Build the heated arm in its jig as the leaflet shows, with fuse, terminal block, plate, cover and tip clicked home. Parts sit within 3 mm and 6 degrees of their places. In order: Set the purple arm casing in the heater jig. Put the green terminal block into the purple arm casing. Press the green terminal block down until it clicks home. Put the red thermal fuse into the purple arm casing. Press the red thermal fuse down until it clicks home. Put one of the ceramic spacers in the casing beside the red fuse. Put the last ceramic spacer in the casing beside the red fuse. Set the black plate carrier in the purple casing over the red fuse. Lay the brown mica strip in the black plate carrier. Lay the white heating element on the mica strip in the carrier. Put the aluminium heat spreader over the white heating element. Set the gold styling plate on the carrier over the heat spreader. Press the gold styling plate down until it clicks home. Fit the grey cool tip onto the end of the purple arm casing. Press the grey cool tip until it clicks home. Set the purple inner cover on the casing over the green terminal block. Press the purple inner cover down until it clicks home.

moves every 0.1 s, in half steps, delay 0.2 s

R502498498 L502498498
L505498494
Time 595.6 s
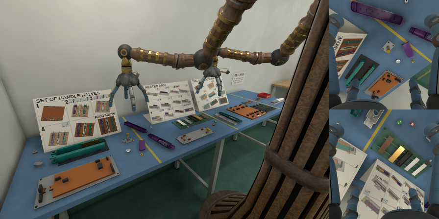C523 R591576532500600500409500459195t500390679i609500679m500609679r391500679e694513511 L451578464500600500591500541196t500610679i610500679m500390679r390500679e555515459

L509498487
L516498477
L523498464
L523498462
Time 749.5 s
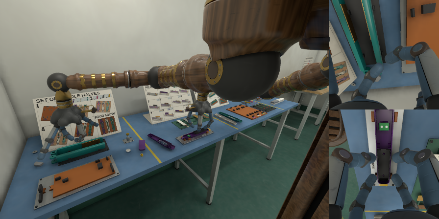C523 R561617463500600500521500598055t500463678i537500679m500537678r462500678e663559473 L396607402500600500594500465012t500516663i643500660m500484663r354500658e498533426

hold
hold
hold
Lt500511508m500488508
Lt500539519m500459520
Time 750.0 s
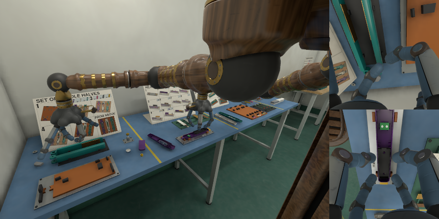C523 R561616463500600500521500598055t500463678i537500679m500538678r462500678e663559474 L396607402500600500594500465012t500516663i643500660m500484663r354500658e498533426

Lt500569518m500428519
Lt500576506m500424507
Lt500554496m500444496
Lt500526495
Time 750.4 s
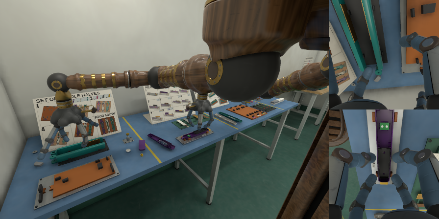C523 R561616463500600500521500598055t500463678i537500679m500538678r462500678e663559474 L396607402500600500594500465166t500594683i643500660m500408684r354500658e498533426

hold
hold
Lt500501500
hold
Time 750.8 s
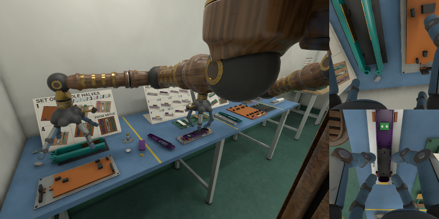C523 R561616463500600500521500598055t500463678i537500679m500538678r462500678e663559474 L396607402500600500594500465196t500609679i644500660m500391679r354500658e498533426

R502498500t500502500i499500500m500498500r502500500 Lt500493500i502500498m500503500
R504496506500496500500i495500499m500496499r504500499 Lt500487500m500509500
R509492515500488500500t500510496i484500493m500485494r515500494 Lt500488500m500512500
R519492533500476500500t500501499i497500499m500498499r502500499 Lt500491500i503500497m500511500
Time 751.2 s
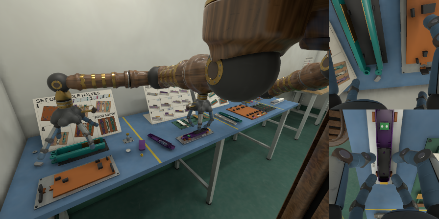C523 R561615464500600500519500598051t500465678i534500678m500535678r465500678e663559474 L396607402500600500594500465183t500600679i643500661m500397679r354500658e498533426

R526494550500464500500t500498501i504500502m500503502r497500502 Lt500495500m500511500
R534496570500452500500 Lt500496500m500511500
R539496583500444502500e539456511 Lt500495500m500511500
R541496587500438502500e539452511 Lt500494500m500511500
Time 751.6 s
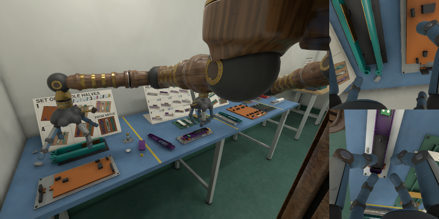C523 R566614475501600500493500600050t500465678i534500678m500534678r466500678e669553475 L396607402500600500594500465164t500593679i642500661m500410679r354500658e498533426

R543496589502436500500 Lt500493500m500511500
R543498589502438500500 Lt500492500m500511500
R541498589500438500500 Lt500492500m500512500
R541500589500436500500e517464507 Lt500492500m500512500
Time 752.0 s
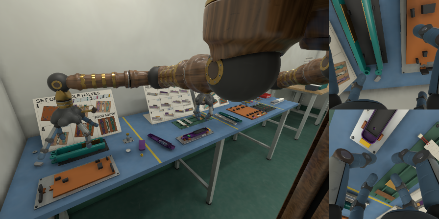C523 R575614495500600500448500585051t500465678i535500679m500535679r465500679e678544477 L396606402500600500594500465142t500584679i642500661m500423679r354500658e498533426

R541500589502436500500 Lt500492500m500512500
R541500587502438500500 Lt500492500m500512500
R539502581502442500500 Lt500492500m500512500
R532504568502452502500 Lt500490500m500512500
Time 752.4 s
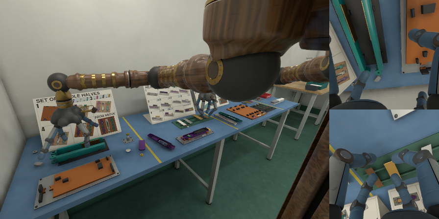C523 R585615517500600500411500547051t500465678i535500679m500535679r465500679e682537478 L396606402500600500594500465114t500573679i642500661m500439679r354500658e498533426

R526506552502462500500e494488504 Lt500489500m500513500
R517508531502476500500 Lt500488500m500513500
R507510513502490500500 Lt500488500m500513500
R502508502502496500500 Lt500487500m500513500
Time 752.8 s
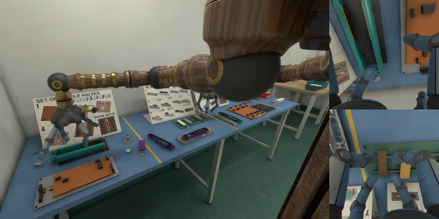C523 R590617527500600500403500523051t500465678i535500679m500535679r465500679e682534478 L396606403500600500594500465085t500559679i642500661m500454679r354500658e498533426

Lt500487500m500506500
Lt500487500m500506500
Lt500487500
Lt500495498m500509497
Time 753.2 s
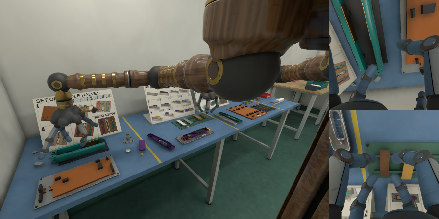C523 R590617528500600500403500522051t500465678i535500679m500535679r465500679e682535478 L396606403500600500594500465059t500542679i642500661m500464679r354500658e498533426

Lt500483492i501500499m500527487r505500504
Lt500498499i504500496m500501499r499500500
R500506498 Lt500490497i502500498m500510495r503500502
R500516498 Lt500507504i505500495m500485506r497500498
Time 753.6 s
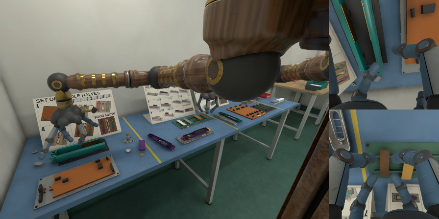C523 R590617528500600501403500522051t500465678i535500679m500535679r465500679e682535478 L396606403500600500594500465029t500529675i641500662m500481672r357500660e498533426

R500530498 Lt500503502m500495503
R500540498 Lt500504503i505500496m500489505
R500538498
R500530498500500500500e488514499 Li505500496
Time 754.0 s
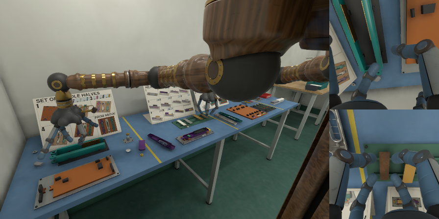C523 R590624528500600500403500522051t500465678i535500679m500535679r465500679e681539477 L396606403500600500594500465044t500534678i641500662m500470678r354500658e498533426

R500520498e488506501 Li504500496r499500499
R500512498
hold
Lr498500498
